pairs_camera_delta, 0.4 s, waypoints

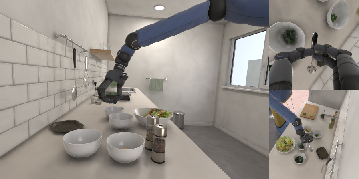R -140 65 722, -31 93 -18, -69 -35 -64, 0, tips 0 -14 159, 15 10 160, -15 8 160. Camera 291, 5 -99 -10

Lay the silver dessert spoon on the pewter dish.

position x=-104 y=+40 z=-8 rotation rx=+15.4 ry=-21.1 rz=-3.6 thumb thumb_x=+0 thumb_y=+2 thumb_z=-1 index index_x=+0 index_y=-3 index_z=-2 middle middle_x=+0 middle_y=-3 middle_z=-2
